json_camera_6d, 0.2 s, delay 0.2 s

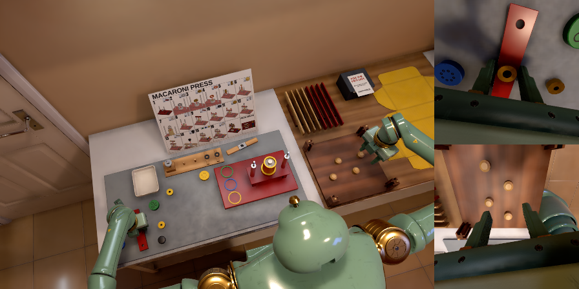R 557 38 1124, 5 43 90, 47 78 -41, 50. L -308 335 1205, 5 44 90, 94 -32 10, 39. Base. Camera 1240, -5 -43 -90
{"right": {"position": [0.557, 0.038, 1.124], "rotation": [0.882, -0.443, 0.163, 0.469, 0.785, -0.405], "gripper": 0.050}, "left": {"position": [-0.308, 0.335, 1.205], "rotation": [-0.332, -0.840, 0.429, 0.942, -0.321, 0.100], "gripper": 0.039}, "base": [0.000, 0.000, 0.000]}

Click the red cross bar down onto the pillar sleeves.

{"right": {"position": [0.557, 0.038, 1.124], "rotation": [0.882, -0.443, 0.163, 0.469, 0.784, -0.406], "gripper": 0.050}, "left": {"position": [-0.306, 0.328, 1.195], "rotation": [-0.324, -0.843, 0.430, 0.945, -0.314, 0.097], "gripper": 0.020}, "base": [0.000, 0.000, 0.000]}
